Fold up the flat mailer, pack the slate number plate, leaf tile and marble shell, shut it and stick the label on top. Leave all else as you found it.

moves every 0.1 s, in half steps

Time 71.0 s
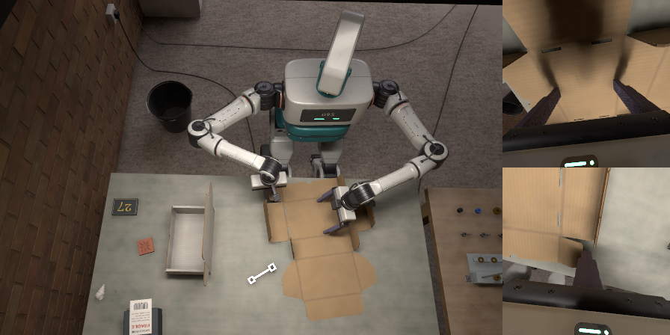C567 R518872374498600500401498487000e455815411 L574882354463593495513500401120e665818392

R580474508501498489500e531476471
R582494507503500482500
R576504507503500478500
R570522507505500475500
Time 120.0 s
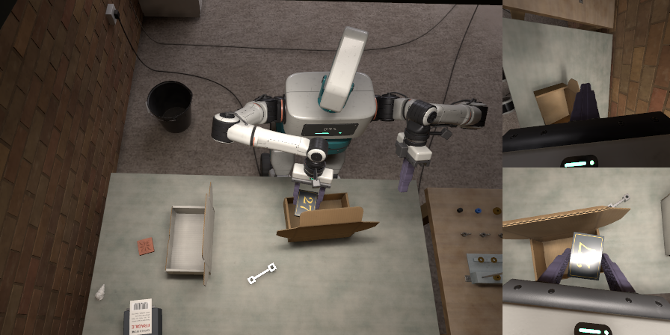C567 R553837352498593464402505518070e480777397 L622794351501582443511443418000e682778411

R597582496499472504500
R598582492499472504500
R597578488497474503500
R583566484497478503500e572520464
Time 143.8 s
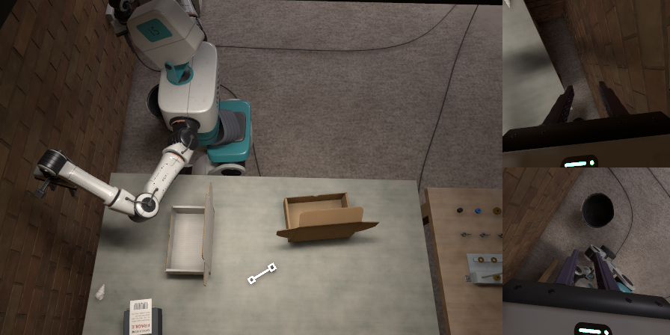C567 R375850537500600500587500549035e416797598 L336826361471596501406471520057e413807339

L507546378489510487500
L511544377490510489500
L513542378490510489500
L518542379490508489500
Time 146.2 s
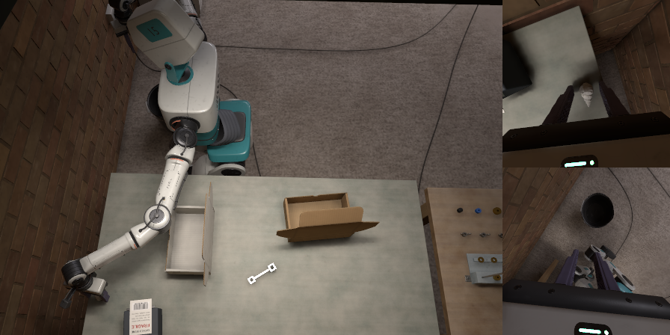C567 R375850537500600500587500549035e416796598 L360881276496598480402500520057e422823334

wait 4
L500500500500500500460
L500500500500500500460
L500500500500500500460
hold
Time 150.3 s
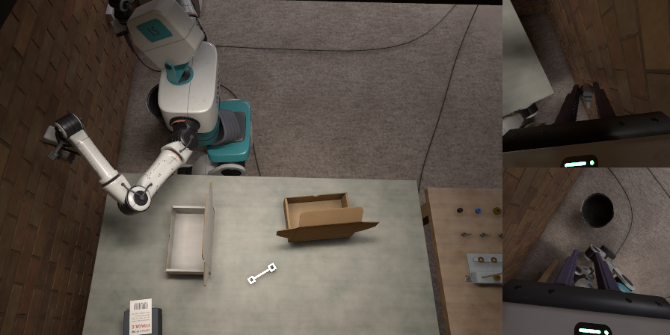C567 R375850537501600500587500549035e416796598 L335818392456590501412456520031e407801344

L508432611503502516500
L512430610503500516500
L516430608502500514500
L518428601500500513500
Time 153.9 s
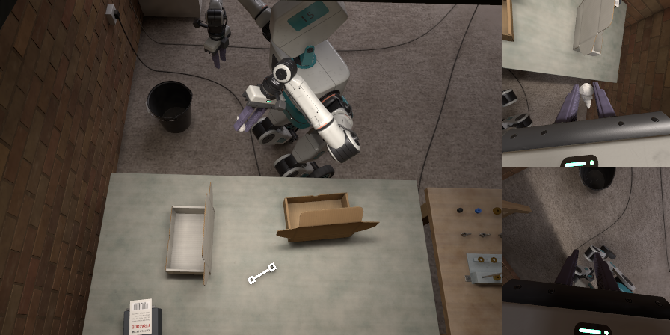C567 R467850518500600500551500586035e472796591 L492794406450582472421444476031e573777381

B502500508
R499500498 B503500516
B504500525
L502498499 B505500533
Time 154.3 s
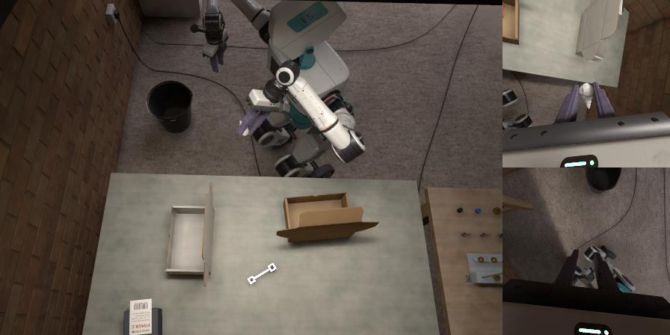C567 R465850511501600500546500589035e466796586 L496794401452582469422444472031e577777381

R499500498 B506501541
B508501549
B509500556
R499500498 B510500561
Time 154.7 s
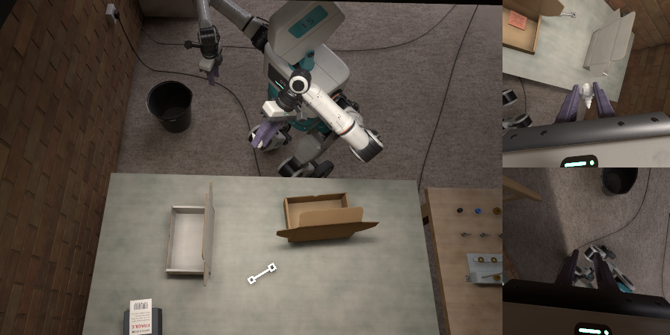C567 R461850493501600500532500595035e452796569 L509794389457582462428444460031e592777382

L502500499 B511501566
B513501571
B513501576
B513501579
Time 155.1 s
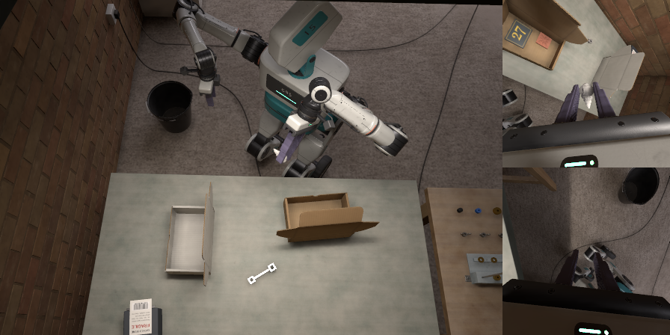C567 R460850466501600500510500599035e435796539 L530794376467582454438444445031e612777387

B513501580
B514501581
B514501582
B514501581
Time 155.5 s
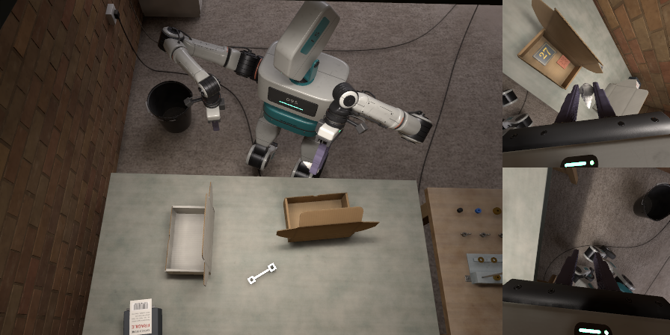C567 R467850437501600501485499599035e424796502 L557794367479582447454444431031e633777398

B514501579
B513501577
B512501574
B511501569
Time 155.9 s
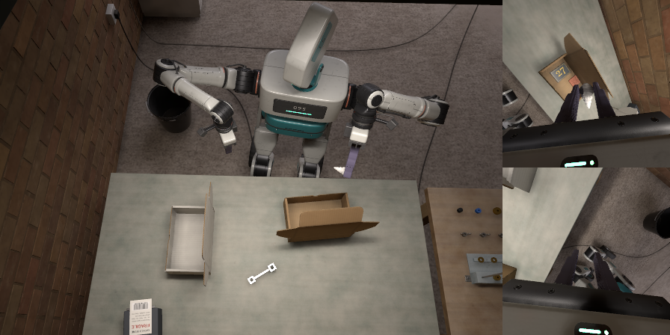C567 R477850416500600501465499594035e423796465 L579794365490582444469444423031e650777413

B511500564
B510500558
B509500552
B508501545
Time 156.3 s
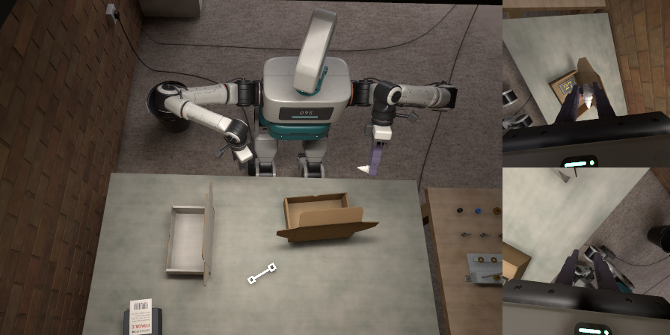C567 R490850398500600501449499586035e427796438 L599794367501582443483444419031e660777427

L498500501 B506501537
B505500529
R499500503 B503500520
B502500512
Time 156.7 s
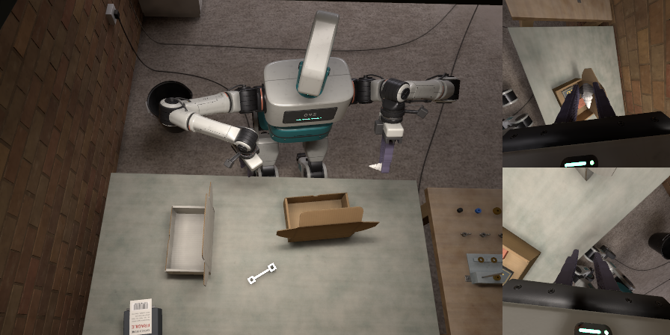C567 R497850391500600501441500581035e432796424 L609794370506582443491444418031e664777435

R498500501 L497500499
hold
hold
hold
hold
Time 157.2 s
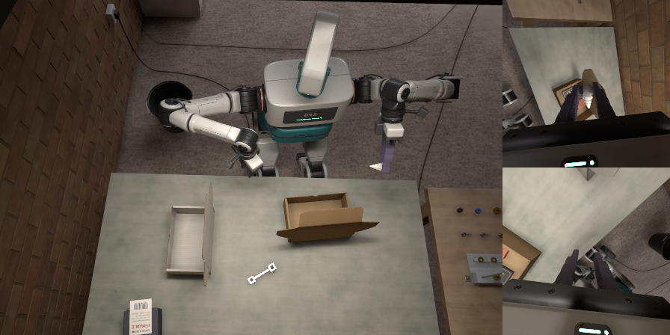C567 R498850390500600501441500580035e432796423 L610794370506582443491444418031e664777435

hold
L476530491506514492500
L452560482512528484500
L433582473515538476500
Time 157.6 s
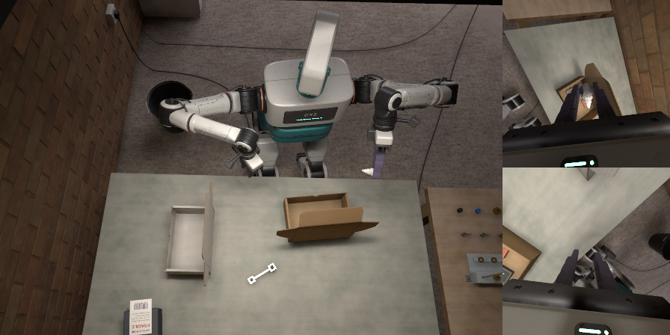C567 R498850390500600501441500580035e432796423 L603803367506585447475450417031e662777431

L422590473517546476500
L418594474517550476500
L418594474518550477500e447518439
L418596474519550479500e443522441
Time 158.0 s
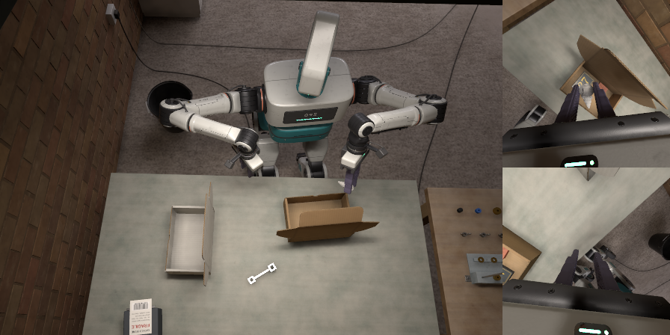C567 R498850390500600500441500580035e432796423 L588821362505590456442467425031e651781418

L421596475519552479500e441530439
L422598475517554482500e439538442
L420596473516554484500
L420594473516552484500
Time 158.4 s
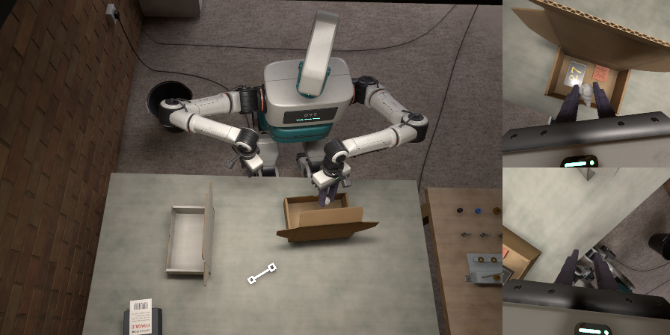C567 R498850390500600500441500580035e432796423 L568845355503595469411489456031e637789405

L420594473517552486500
L430600478515552489500
L448606483512548492500
L472604490507530496500
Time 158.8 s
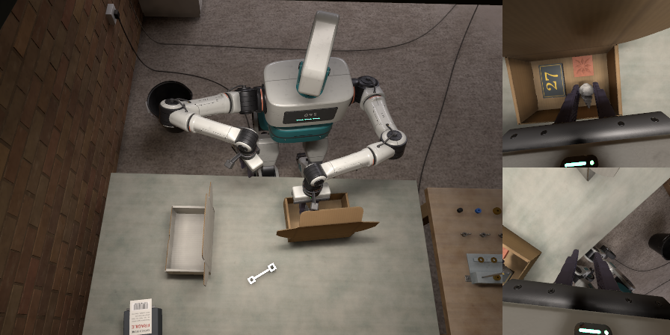C567 R498850390500600500441500580035e432796423 L554867351502598479401500490031e623801396

L492596496
L500574500
L502552499
L502526499
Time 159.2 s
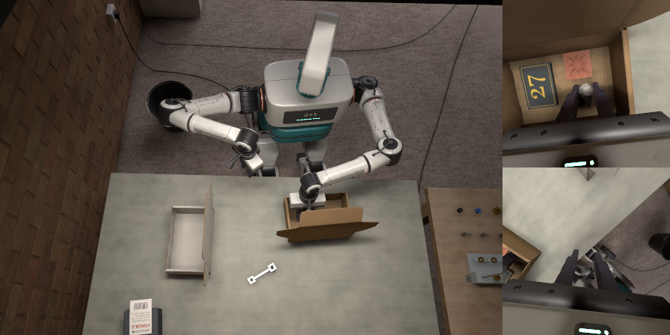C567 R498850390500600500440500580035e432796423 L554882351502598479400500491031e622810393

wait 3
L500500500
L500500500500500500512
hold
hold
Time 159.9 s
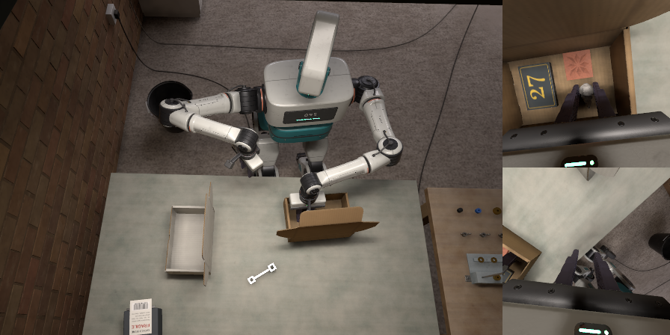C567 R498850390500600501441500580035e432796423 L554882351502598479400500491032e622810393

hold
R503498495500502500500 L500494500
R515486468500508500500 L500464500
R530472438500518500500 L500430500
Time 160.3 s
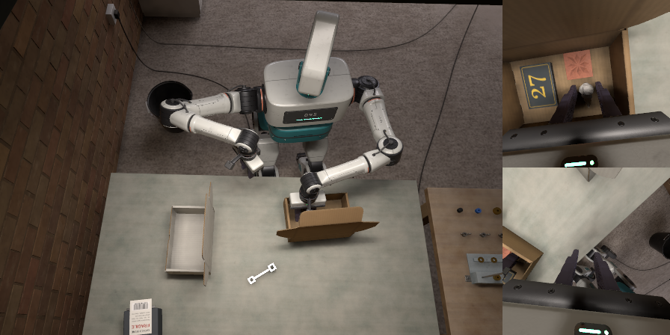C567 R499848387500600501443500582035e433795421 L554879351502598479400500491043e622809393

R544464414499524498500 L505404503501492502500
R552460399499528498500e571454448 L513394506500480506492e512444517
R554458392499528496500e578456448 L538400513500464513500e541448524
R553458390496528495500e580466449 L567414518502450518500e572460529
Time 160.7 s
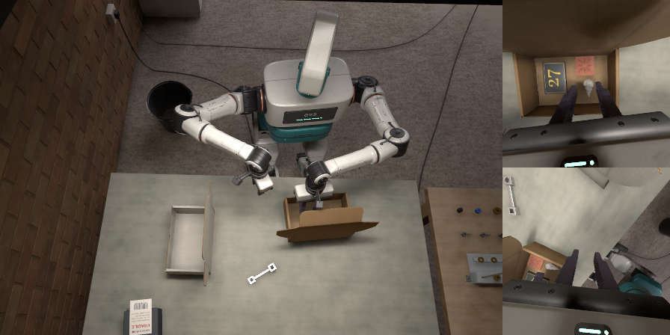C567 R508841370501600501458499591035e449785409 L556860352501598479402496481043e626798397

R548458388497528497500e585476450 L588430520502444520500
R544460387497528497500e591482450 L598440519504446520500
R542462390495524497500e596492452 L603450513506448517500
R540464395495522497500e603500454 L602456505507450515500
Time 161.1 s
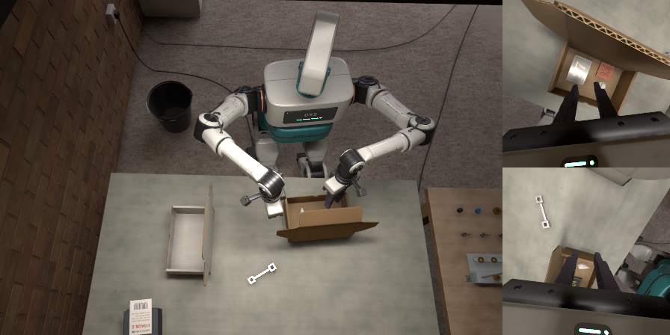C567 R520831343505600500479501598035e469782398 L579844356493598480422482439035e647793406

R536476409499520496500e600510459 L603454492511448513500
R531490427501516496500e593520464 L600450478513444515500
R521500455499510498500e560516478 L592448460516440512500
Re522506495 L579448445517440507500
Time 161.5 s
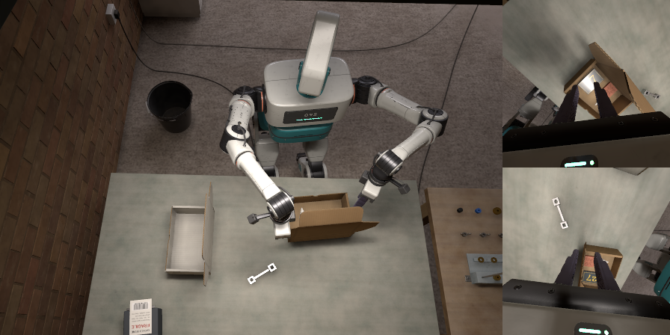C567 R526828328507600500490501600035e488785390 L598834353490598484451481415035e656792412

L556456440516446503500
L537468440515454501500
L527482441514456498500
L516502453511460496500
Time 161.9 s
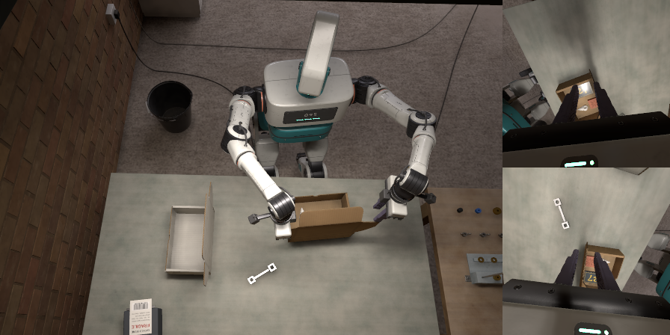C567 R527828327507600499491502600035e488785391 L610826341491599494489493401035e642789406

L505518469510466497500
L501518485503480497500
hold
L499500498499500498500
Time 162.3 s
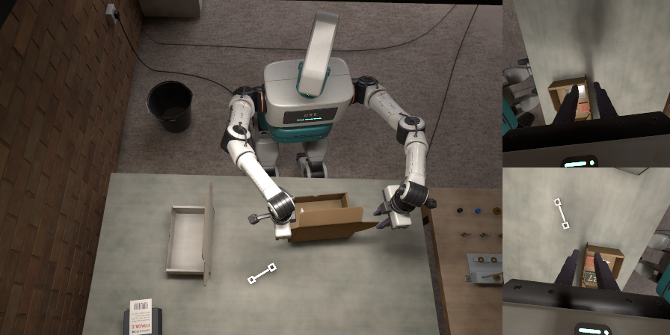C567 R527828327507600499491502600035e488785391 L611828335493600498509498400035e636791403

hold
hold
R500514500497502499500 L500518500498500501500
R503530501496504499487 L499532503496500501487
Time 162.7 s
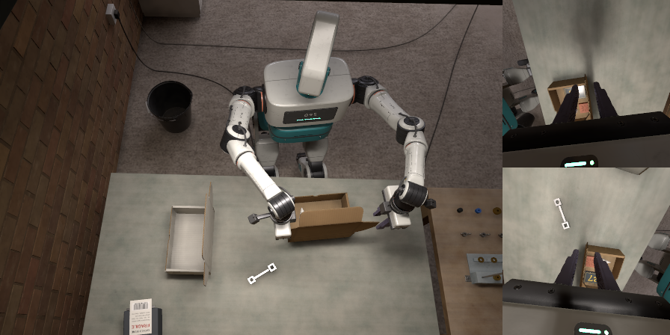C567 R526829327507600498491502600035e487785391 L611829335494600497509498400035e636791403

R503538501497502499500 L496538501
R502534499499500498465 L496536499498500501465
R501526497 L497528499
R502518499 L500516500
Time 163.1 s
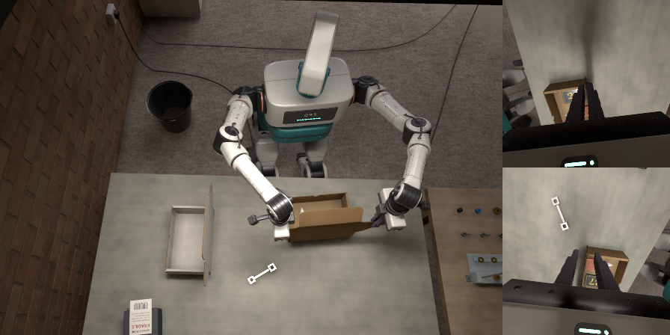C567 R527836327508600497492504600035e482787391 L610837335493600496509496400003e642794404

L500508500
R501504502500504500500 L500508500500496500500
R501502510502522499500 L498510507500478500500
R502500518502544499500 L495510518501456502500
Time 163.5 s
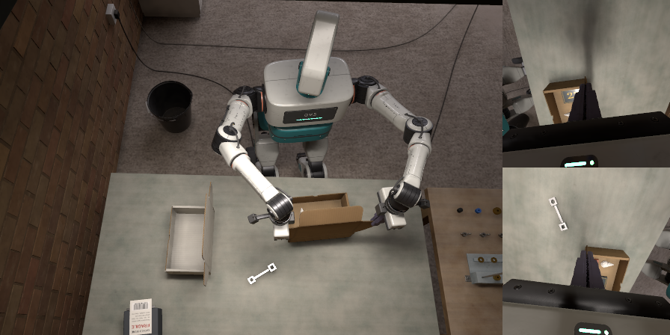C567 R527837328508600497496504600002e480786391 L610837336493600495512496401002e644794404

R506500525502560499500 L491510524503440501500
R509500529502568499500e484474522 L486510528503432503500
R514500529504570499500e492472521 L481510527503428503500
R517500528504572499500e502474518 L476508524503426503500
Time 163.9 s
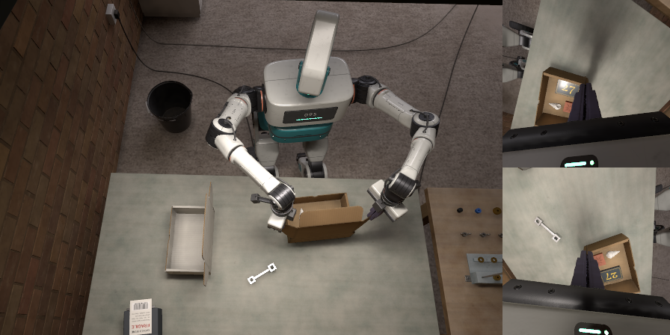C567 R529837334507600494546502589002e476781395 L608837342495600492560497420002e649792408

R521500525504572499500 L473508521503428501500e497482509
R524500522504570499500 L470508518503428501500e490480507
R528500521501570497500 L467510515501430502500
R527502519497568497500 L466512513494432502500
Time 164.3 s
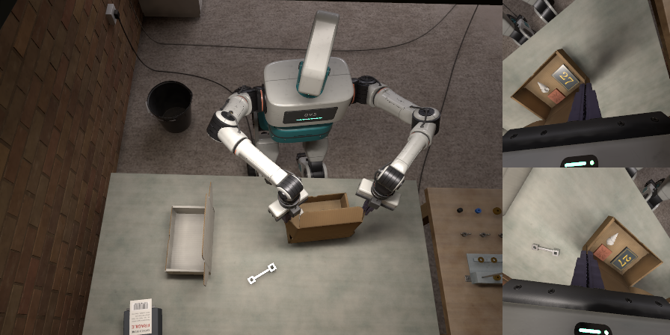C567 R534838340505600491585501553002e478776399 L602837346498600491593499462002e648788410

R526506517491562497500 L468514510490438503500
R525508513486554494500 L471518507484444503500
R521514512477544493500 L477524507476456504500
R514522512468532491500e475478533 L483530507465468503500
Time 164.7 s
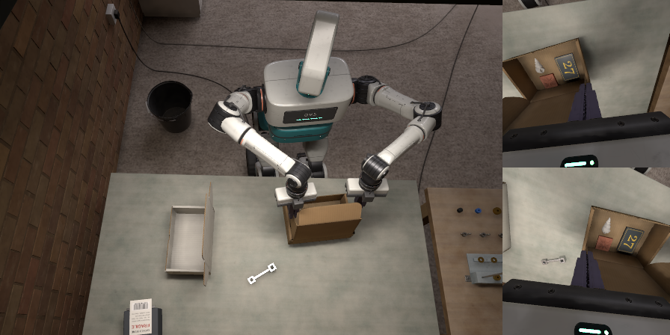C567 R539840343503597477599501515002e479770405 L596839349502598478600499503002e650784414

R506530511460518492500e456492527 L490540509458482501500
R501534510456506495500e456502519 L496546508453494498500
R499538509457502497500e466508507 L501548504455500496500
R500540506457500497500e481514493 L502550499457500497500
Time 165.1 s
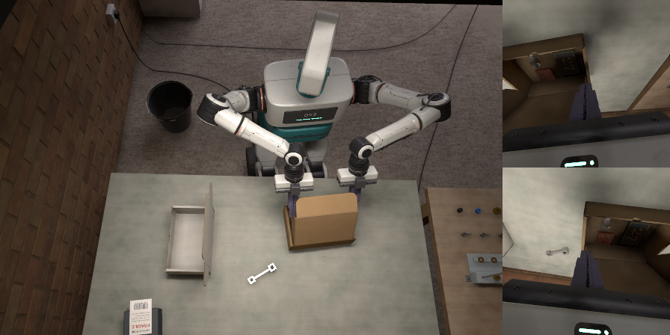C567 R539847345505584445600499507002e470770410 L595847351506584446599500511002e658782421

R499546503457500497500e494522475 L502552499455500498500
R499544504459500496500e510524467 L501552502457500497500
R501528504474500498500 L499534503474500498500
R502508499493500498500
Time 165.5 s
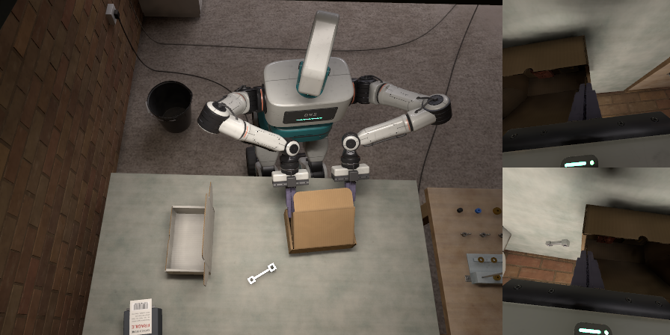C567 R539855346507565424600499508002e471774405 L595855352507564423600501510002e658784420

hold
hold
L500506500503500501520
hold
hold
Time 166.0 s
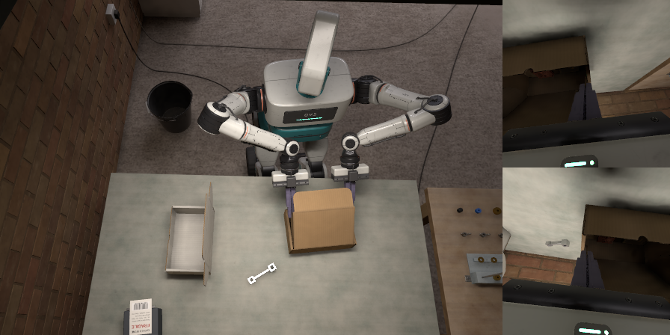C567 R539856346507564424600498508002e471774405 L595855352507563423599502510002e658784419

hold
L501500497
hold
L501496504
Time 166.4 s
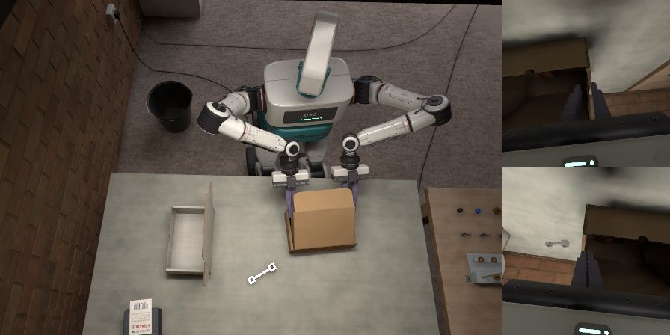C567 R540856346507565424600499508002e470774405 L595856352507564424599502510022e658784419

L500476525e500480519
L506454544
L536440528
L565434492
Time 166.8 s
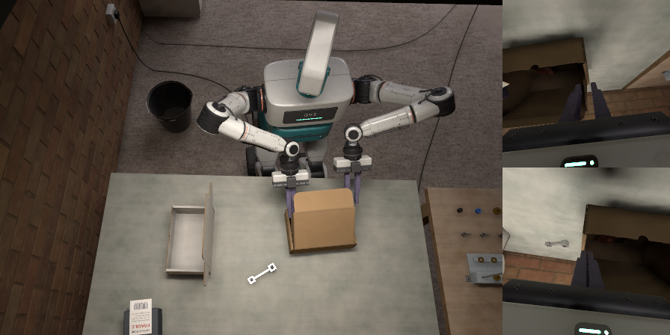C567 R540856346507565424600498508002e470774405 L596849358507564423599501510022e662781427

L547426451502500499500
L512426427507504502540e499492509
L482452426521518508540
L470486434533534517540
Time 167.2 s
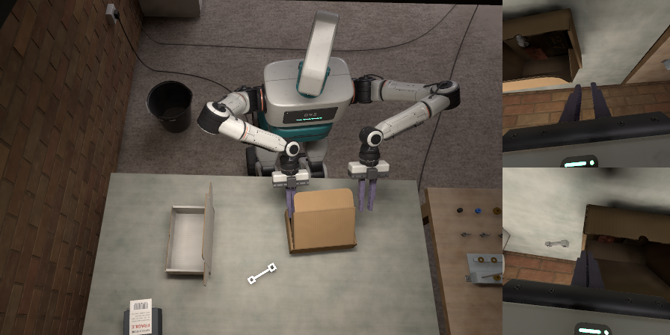C567 R540856346507565425600499508002e471774405 L603834347504568427600503507022e666782431

L451516440535542524540
L433536442534546527540
L417546445530548528540
L413550446527546533526
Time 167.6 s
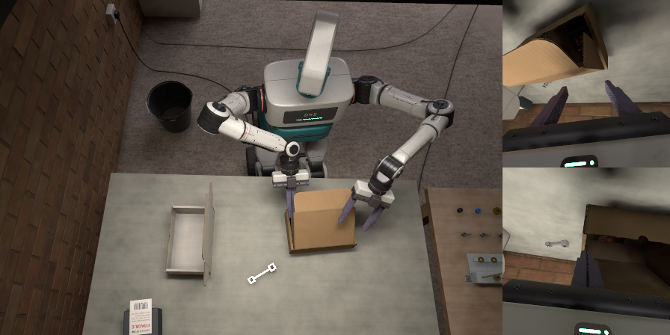C567 R540856346507565425600499508002e470774405 L588840332466583455594526476095e662793417

L420546452522544535500
L430542458518542536500
L447542473515538535500
R500498500497500499516 L465546488512534532500
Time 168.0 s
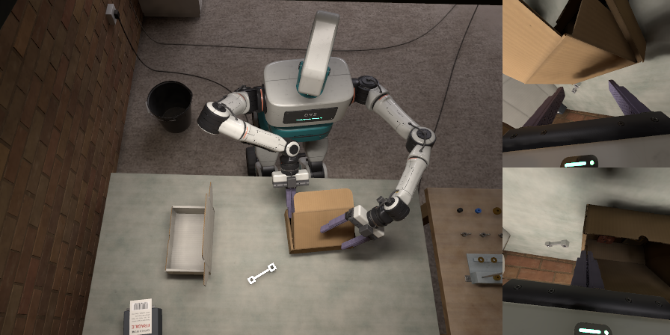C567 R540856346507565424600499508002e470774405 L573849324435574485572554455100e650811401

L484548501505522522500
R500498500497500499520 L495548510501508508500
L499532509
R501500502 L500518506
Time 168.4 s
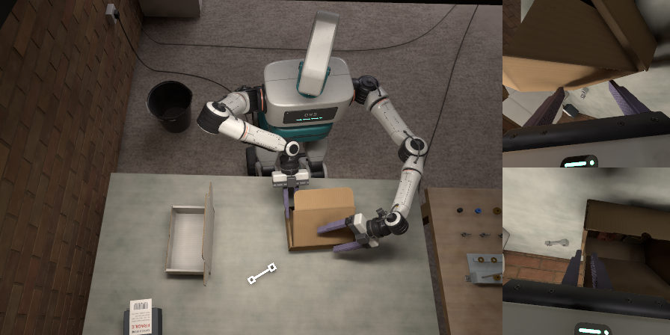C567 R540855346508564424600498508022e470774405 L571858325426567493561562450100e648820398

R500484527501500502500
R501460561503498503500 L502500499
R518450589509492510500e506456551
R542454604518486517478e530452549
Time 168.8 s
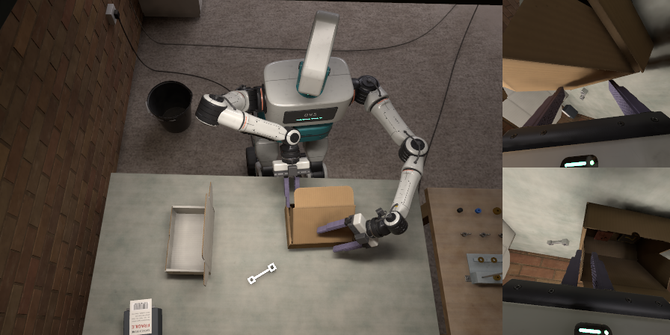C567 R541848358507567426599501511022e470768411 L571859325427568493561561450100e649820399

R567446596520482523500
R583430574517478522500
R582412541512474524500
R561422514507476521500
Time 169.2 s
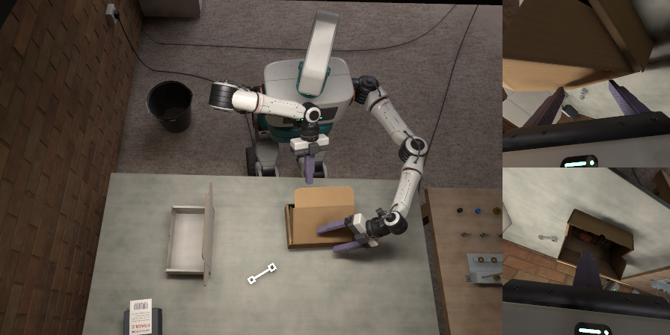C567 R557833373506576435595516527000e481761417 L571859325427568493561561450100e649820399

R530460503 L500500500
hold
hold
hold
hold
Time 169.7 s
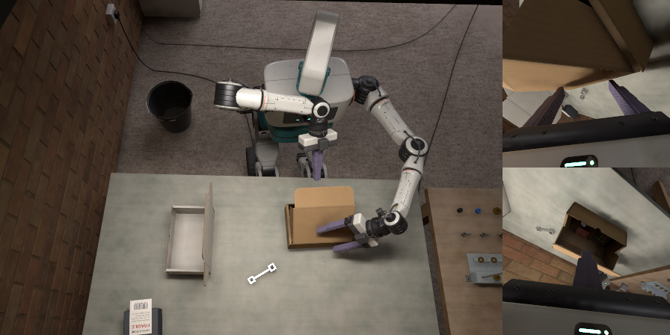C567 R560828374506577437593520532000e483760417 L571859325427568493562561450100e649820399

Re498510486
Re497520472
R505498496501498502500e502520468 L500500500501500502500
R526492490495490510500e529510478 L499498503503500503500
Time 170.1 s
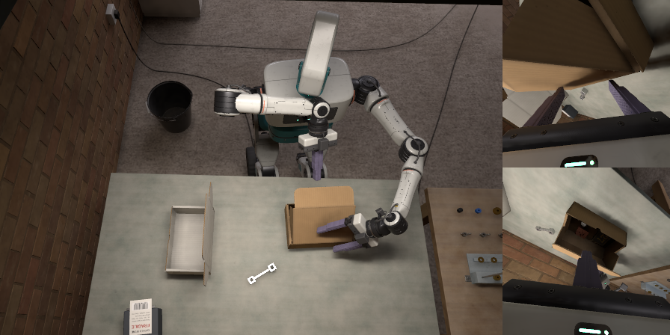C567 R561828374506577437592520533000e483764412 L571859325427568493561561451100e649820399

R547490483492484520500e555500489 L497498505506500504500
R548496478493484519500e554500493 L495498510506500506500
R532506477495488512500 L495498510504500507500
R514512479 L497500505503502503500
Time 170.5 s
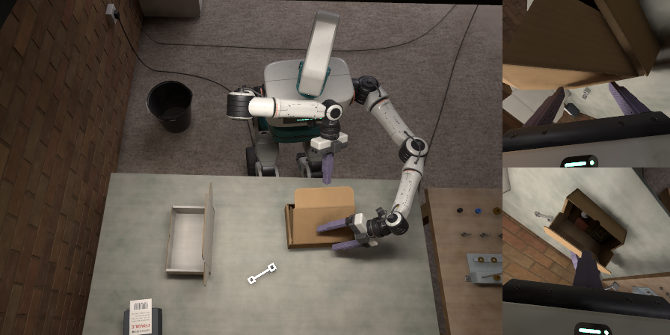C567 R569827369503575434585533541000e493764410 L570858326423564495558566453100e649822399

R505514484498498501500 L499500503
R501516489
R500520494
R500524500
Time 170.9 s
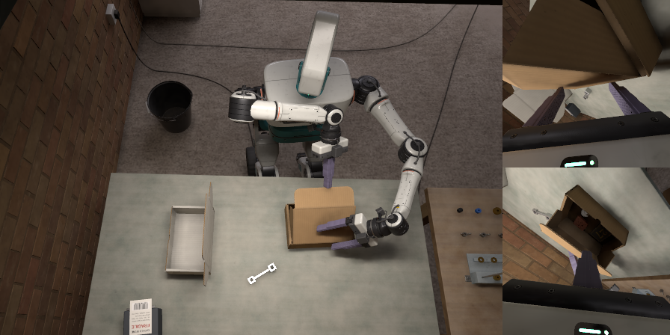C567 R570831367504574433585533542000e494765409 L570858326423564496558567454100e649822399

R501530502 L500506500497502499500
R499534504 L501506502497504497500
R499536504 L499506504496504495500
R499544504 L499506504496504495500
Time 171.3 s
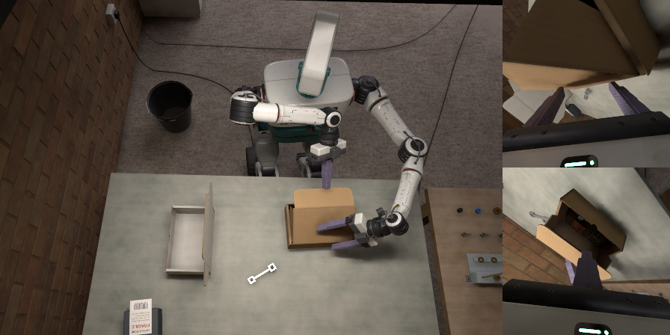C567 R570837368504574433585533542000e496766407 L570858327424565496558565452100e649821399

R500552500 L501506504496506495500
R501558491 L501506504496506495500
R500556481502500499500 L499504503496504495500
R501550477511500501500 L499504503494504496500
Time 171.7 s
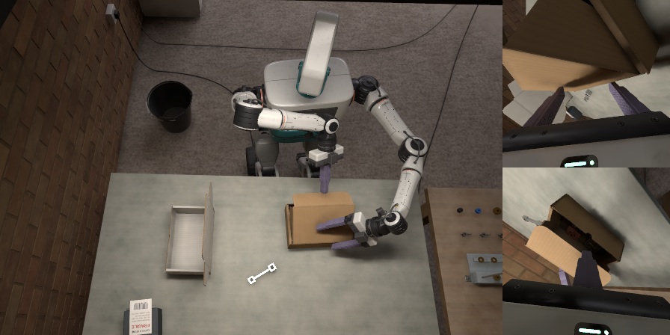C567 R570849367504575433585533542000e499769404 L570858327426567497559563448100e649821399

R501542477520500502500e498524473 L499506503494504496500
R501536477523500501500 L501506502496506493500
R501530477525500500500 L501506504496506493500
R500526481525500500500 L499506504493506492500
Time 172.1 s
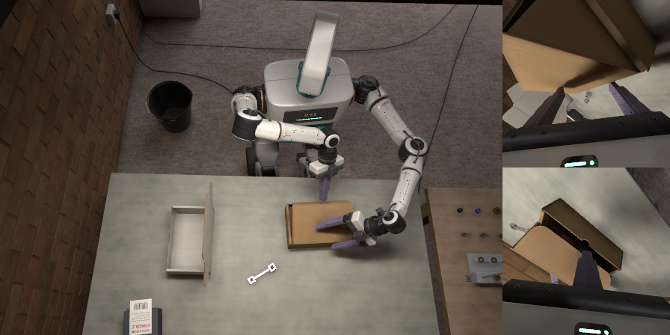C567 R570856363503584446584527547000e497775398 L570859328428569497559559444100e648820398

R501524485523500501500 L501508504491508492500
R500522494517500501500 L499508504493510490500
R501516502513500500500 L499510504492510488500
R500508506 L500512506492510488500
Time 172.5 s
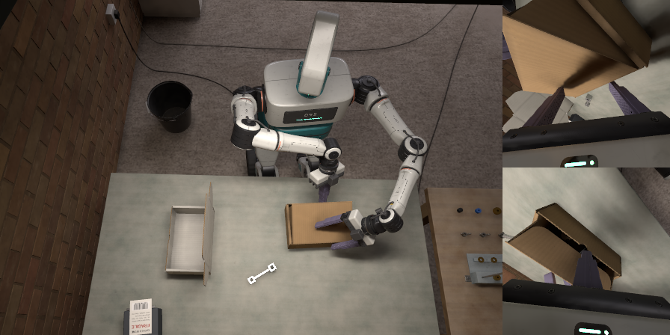C567 R570861362502591459584521550000e496780393 L570860328432574497559551438101e647818398

R500502506 L501516508491510486500
R499496511 L501524508493512483500
R499490515 L499526509492514482500
R498482526 L500528506492512482500
